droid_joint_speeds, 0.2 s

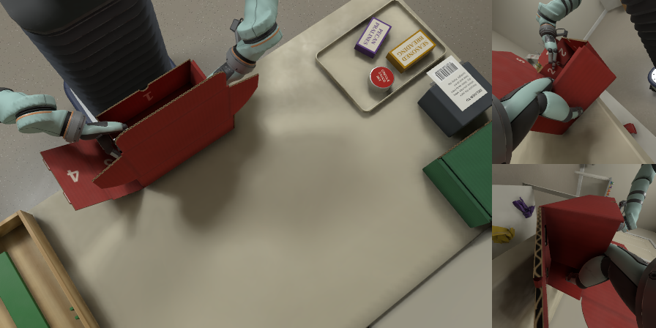R joints 12 28 -23 112 51 -48 -65, 489 -123 46, 83 -1 -56, 1 100 0, 0, tips 10 34 103, 14 44 105, 5 38 52. L joints 40 40 -40 88 107 -73 -41, 474 114 21, 9 -12 -99, 1 99 -12, 13, tips 13 -37 103, 18 -63 105, 4 -63 105. Torso joints 277. Base. Camera 863 -96 966, -23 17 -96, 59 81 1

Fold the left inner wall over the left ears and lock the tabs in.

[0.00, 0.00, 0.00, 0.00, 0.00, 0.00, 0.00, 1.00, 0.000, 0.000, 0.000, 0.000, 0.000, 0.000, 0.000, 0.000, 0.000, 0.00, 0.01, 0.00, 0.02, 0.00, 0.00, 0.01, 1.00, 0.000, 0.000, 0.000, 0.000, 0.000, 0.000, 0.000, 0.000, 0.000, 0.000, 0.000, 0.000, 0.00]
